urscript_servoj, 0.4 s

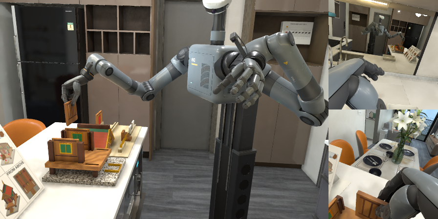R joints 38 25 -20 97 20 -83 66, 695 -151 1199, 15 38 -91, 90 -43 -2, 2, tips 16 35 123, 24 54 124, 6 53 125, -13 42 57. L joints -43 40 81 144 -121 78 -96, 331 492 1362, 75 -3 -66, -15 -98 -13, 96, tips 17 13 122, 29 -106 123, 6 -107 125, -18 -107 121. Torso joints 847. Base. Camera 733 1045 1493, -37 -89 -27, -93 37 3
servoj([0.6627, 0.4341, -0.3488, 1.6892, 0.3429, -1.4544, 1.1538]) # right
rq_move(251) # right
set_thumb([0.016, 0.035, 0.123]) # right
set_index([0.024, 0.054, 0.124]) # right
set_middle([0.006, 0.053, 0.125]) # right
set_ring([-0.013, 0.042, 0.057]) # right
servoj([-0.7526, 0.7043, 1.4108, 2.5073, -2.1121, 1.3556, -1.6830]) # left
rq_move(0) # left
set_thumb([0.017, 0.013, 0.122]) # left
set_index([0.029, -0.106, 0.123]) # left
set_middle([0.006, -0.107, 0.125]) # left
set_ring([-0.018, -0.107, 0.121]) # left
set_torso([0.847])
set_base([0.000, 0.000, 0.0000])

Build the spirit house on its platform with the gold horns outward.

servoj([0.8431, 0.3187, -0.4404, 1.4008, 0.3000, -1.3550, 1.2054]) # right
rq_move(255) # right
set_thumb([0.021, 0.069, 0.107]) # right
set_index([0.023, 0.036, 0.116]) # right
set_middle([0.006, 0.035, 0.115]) # right
set_ring([-0.013, 0.041, 0.057]) # right
servoj([-0.7526, 0.7038, 1.4137, 2.5100, -2.1097, 1.3577, -1.6823]) # left
